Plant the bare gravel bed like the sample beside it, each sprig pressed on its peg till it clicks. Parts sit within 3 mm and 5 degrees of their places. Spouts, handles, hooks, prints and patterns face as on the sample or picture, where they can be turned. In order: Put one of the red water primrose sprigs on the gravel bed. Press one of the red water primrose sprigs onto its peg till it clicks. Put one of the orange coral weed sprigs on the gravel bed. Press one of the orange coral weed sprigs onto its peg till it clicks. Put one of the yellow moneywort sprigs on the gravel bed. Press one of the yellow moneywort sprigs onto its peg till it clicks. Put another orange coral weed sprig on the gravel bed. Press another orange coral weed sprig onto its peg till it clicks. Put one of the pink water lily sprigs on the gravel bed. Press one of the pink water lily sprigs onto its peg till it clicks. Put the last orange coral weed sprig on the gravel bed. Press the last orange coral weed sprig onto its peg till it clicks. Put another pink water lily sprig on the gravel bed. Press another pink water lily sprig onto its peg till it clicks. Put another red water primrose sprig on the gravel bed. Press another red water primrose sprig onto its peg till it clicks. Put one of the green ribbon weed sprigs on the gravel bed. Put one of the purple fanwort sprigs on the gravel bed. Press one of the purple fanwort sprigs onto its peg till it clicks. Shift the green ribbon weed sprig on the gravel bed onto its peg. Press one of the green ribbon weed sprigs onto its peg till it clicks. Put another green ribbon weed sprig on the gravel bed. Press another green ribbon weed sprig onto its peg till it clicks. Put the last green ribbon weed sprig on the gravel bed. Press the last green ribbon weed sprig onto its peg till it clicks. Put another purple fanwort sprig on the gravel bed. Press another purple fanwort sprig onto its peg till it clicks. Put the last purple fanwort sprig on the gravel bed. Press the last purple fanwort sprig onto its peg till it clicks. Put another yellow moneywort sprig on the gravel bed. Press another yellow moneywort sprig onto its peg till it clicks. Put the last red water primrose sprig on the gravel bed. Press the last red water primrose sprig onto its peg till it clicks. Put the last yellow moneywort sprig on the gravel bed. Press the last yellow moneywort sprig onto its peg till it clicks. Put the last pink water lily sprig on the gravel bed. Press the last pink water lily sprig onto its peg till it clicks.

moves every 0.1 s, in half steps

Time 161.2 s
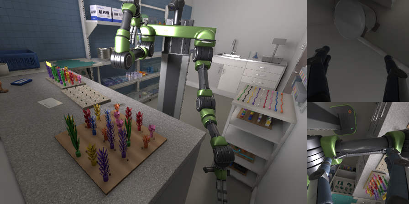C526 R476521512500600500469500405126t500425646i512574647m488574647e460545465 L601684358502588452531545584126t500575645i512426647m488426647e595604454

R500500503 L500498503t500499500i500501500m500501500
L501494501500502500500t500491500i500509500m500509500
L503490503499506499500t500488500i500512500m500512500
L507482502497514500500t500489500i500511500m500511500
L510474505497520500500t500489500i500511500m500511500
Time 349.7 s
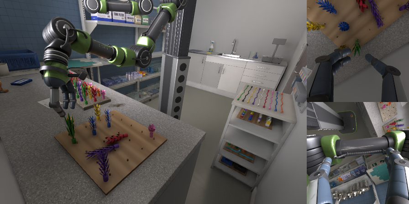C526 R443446561500600500409500458126t500425646i512574647m488574647e398470540 L436565352500600500511500401033t500526645i512476646m488475647e489532432

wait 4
L501498504
L499498506
hold
hold
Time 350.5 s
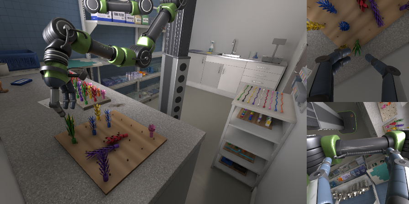C526 R443446561500600500409500458126t500425646i512574647m488574647e398470540 L436566352500600500511500401033t500526645i512476646m488475647e489533433

hold
hold
L503518503
L501540504
L501562504
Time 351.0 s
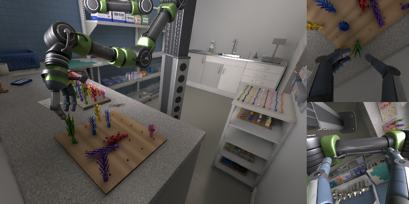C526 R443446561500600500409500458126t500425646i512574647m488574647e398470540 L436569352500600500511500401033t500526645i512476646m488475647e489533433

L500568503t500496500i500504500m500505500
L501560502t500495500m500506500
L503546503i500504500
L503526503500500500500t500495500i500504500m500506500
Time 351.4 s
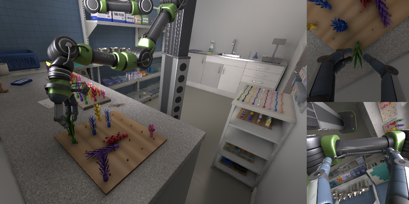C526 R443446561500600500409500458126t500425646i512574647m488574647e398470540 L435579352500600500511500401024t500521645i512479646m488481647e490534434

L503514503t500495500i500504500
Lt500498500i500504500
Li500501500m500502499
Lt500495498i500503499m500505498
L501502502t500493498i500504499m500506498
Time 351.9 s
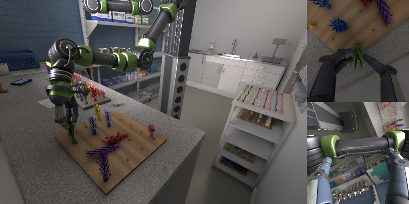C526 R443446561500600500409500458126t500425646i512574647m488574647e398470540 L435579352500600500511500401020t500520645i512481646m488483647e490534434

hold
Li500504499
L503498503t500494498m500506498
L503488503
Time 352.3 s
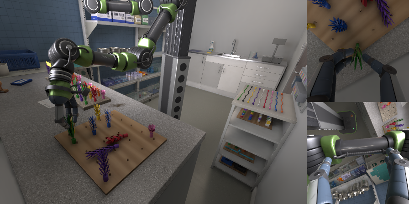C526 R443446561500600500409500458126t500425646i512574647m488574647e398470540 L435579352500600500511500401018t500518645i512482646m488483646e490534434

L503472503
L501448502
L499424506
L494404518
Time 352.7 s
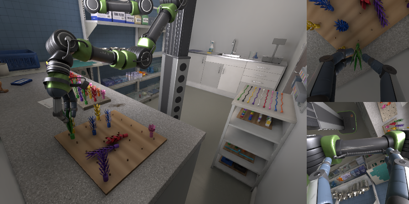C526 R443446561500600500409500458126t500425646i512574647m488574647e398470540 L435572352500600500511500401017t500517645i512482646m488484646e490534434

L487392534500502500500
L472392561500504500500
L459402585502506499500
L448422610502508499500
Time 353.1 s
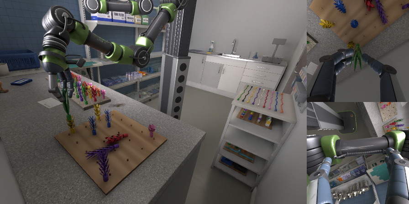C526 R443446561500600500409500458126t500425646i512574647m488574647e398470540 L431556362500600500509500400017t500517645i512483646m488484646e487533435

L442440622503510500500i500504499
L438458630503510500500
L438468633503512500500
L437476634503512500500
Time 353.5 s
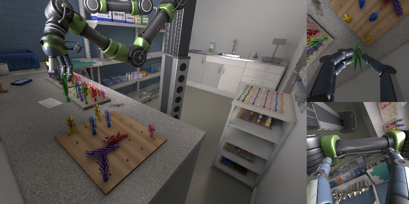C526 R443446561500600500409500458126t500425646i512574647m488574647e398470540 L421549382500600501503501400017t500517645i512483646m488484646e482534443

L437478634503514500500
L437478634503514500500
L437478634503514500500
L435478636503514500500
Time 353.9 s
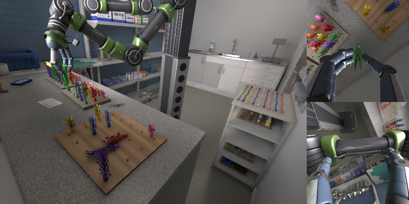C526 R443446561500600500409500458126t500425646i512574647m488574647e398470540 L410546402500600502496502400016t500517645i512483646m488484646e478535452

L435478636503516500500
L437478634501516502500
L437478634501514502500
L437480634501512502500
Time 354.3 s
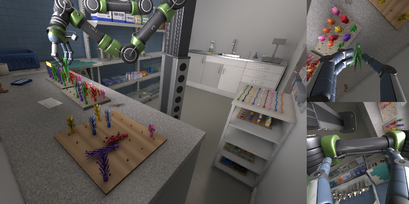C526 R443446561500600500409500458126t500425646i512574647m488574647e398470540 L400543424500600502488502401016t500517645i512483646m488484646e472534460

L437480634503512500500
L437488634503510500500
L438500630503510500500
L451536607
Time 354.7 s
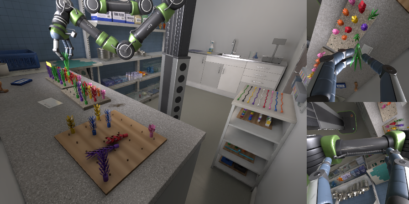C526 R443446561500600500409500458126t500425646i512574647m488574647e398470540 L389541444500600503482503402016t500517645i512483646m488484646e466531469

L466570579500506500500
L483596545
L494602521
L499590506501500502500
